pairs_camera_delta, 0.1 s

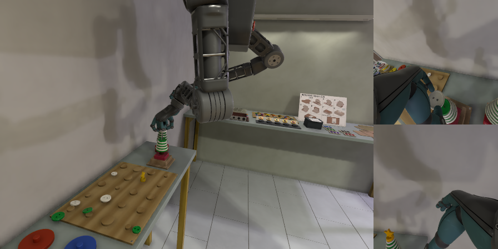R -44 -145 1164, -49 85 -17, -84 -42 34, 96, tips 15 -12 123, 21 106 124, 4 106 125, -13 107 122. L -116 33 938, -10 89 45, 84 -17 52, 22, tips 17 -21 107, 17 -70 108, 6 -46 62, -10 -43 56. Base. Camera 479, 7 -95 -30

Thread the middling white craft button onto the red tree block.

R: position x=+0 y=+0 z=+0 | L: position x=-1 y=+19 z=+6 grip=-15 thumb thumb_x=+0 thumb_y=-6 thumb_z=-2 index index_x=+1 index_y=+7 index_z=-2 middle middle_x=+0 middle_y=+0 middle_z=+0 ring ring_x=+0 ring_y=+0 ring_z=+0 | base forward=+0 left=+0 turn_left=+0.0
